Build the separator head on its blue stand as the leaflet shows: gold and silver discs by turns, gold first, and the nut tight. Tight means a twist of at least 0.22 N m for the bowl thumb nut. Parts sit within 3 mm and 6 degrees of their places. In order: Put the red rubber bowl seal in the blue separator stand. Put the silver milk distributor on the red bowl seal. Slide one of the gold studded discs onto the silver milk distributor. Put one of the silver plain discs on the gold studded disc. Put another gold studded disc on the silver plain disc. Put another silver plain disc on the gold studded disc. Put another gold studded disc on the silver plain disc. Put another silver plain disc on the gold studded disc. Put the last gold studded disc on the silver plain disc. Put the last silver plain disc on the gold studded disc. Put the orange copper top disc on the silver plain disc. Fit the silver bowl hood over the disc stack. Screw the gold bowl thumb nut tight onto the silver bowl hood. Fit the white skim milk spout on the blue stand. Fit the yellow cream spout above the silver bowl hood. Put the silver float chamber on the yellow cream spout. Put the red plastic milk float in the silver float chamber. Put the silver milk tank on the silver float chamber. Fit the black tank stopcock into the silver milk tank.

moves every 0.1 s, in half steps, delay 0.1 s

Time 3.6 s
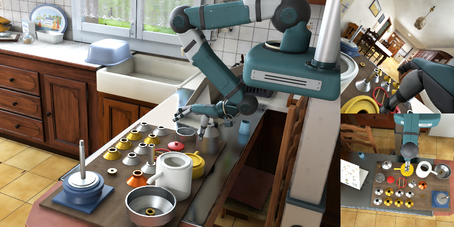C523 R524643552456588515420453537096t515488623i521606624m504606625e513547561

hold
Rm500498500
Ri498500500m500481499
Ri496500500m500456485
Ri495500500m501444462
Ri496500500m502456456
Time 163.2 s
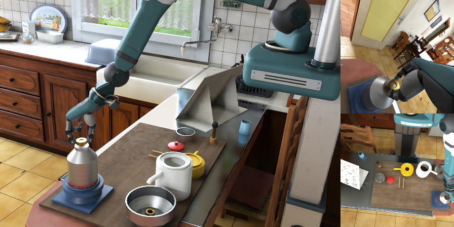C523 R436633501500600500401500485019t513521625i516567625m506545570e511506517

Rt491501500i510501500
Rt484506500i515495500
Rt483509500i515492500
Rt490510500i509491500
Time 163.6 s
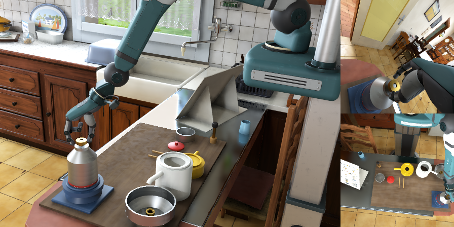C523 R436633501500600500401500485021t506521624i524570625m506545570e511506517

Rt500511500i501490499
Rt508513500i494488498
Rt511514499i493488497
Rt511509500i494493498
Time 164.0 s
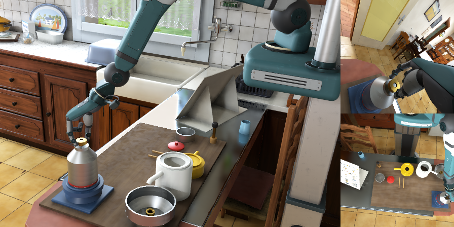C523 R437633502500600500401500485007t497530625i531558625m506545570e511506517

Rt512508500
Rt512508499i493494497
Rt513509499i493495497
Rt514510498i493495497
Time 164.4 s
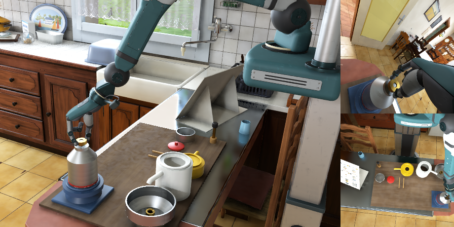C523 R437633501500600500401500485009t500528625i528559625m506545570e511506517

Rt514511497i493494497
Rt513512497i493492497
Rt512513497i494491497
Rt510514497
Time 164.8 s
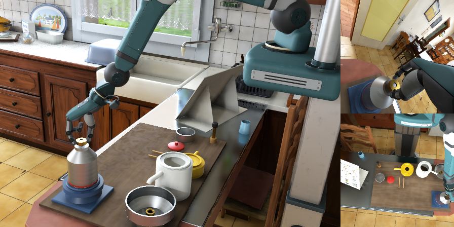C523 R437633502500600500401500485016t508524625i520565625m506545570e511506517

Rt504500499i498504500
Rt502497499i499506500
Rt500497499i501506500
Rt494499500i507503500
